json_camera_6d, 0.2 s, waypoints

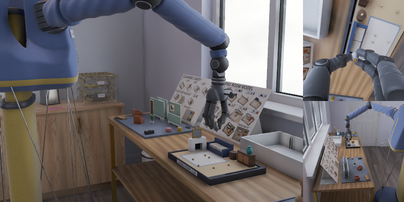R 282 104 1481, -2 99 16, -81 8 -58, 8, tips 0 -15 175, 15 16 177, -15 14 177. Base. Camera 508, -2 -98 -18
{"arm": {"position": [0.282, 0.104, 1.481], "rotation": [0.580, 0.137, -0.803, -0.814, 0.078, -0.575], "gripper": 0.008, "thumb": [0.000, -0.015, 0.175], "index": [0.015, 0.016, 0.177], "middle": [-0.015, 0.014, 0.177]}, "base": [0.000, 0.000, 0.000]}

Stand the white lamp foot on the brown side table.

{"arm": {"position": [0.297, 0.109, 1.451], "rotation": [0.572, 0.129, -0.810, -0.820, 0.077, -0.567], "gripper": 0.000, "thumb": [0.000, -0.005, 0.170], "index": [0.015, 0.005, 0.173], "middle": [-0.015, 0.006, 0.174]}, "base": [0.000, 0.000, 0.000]}
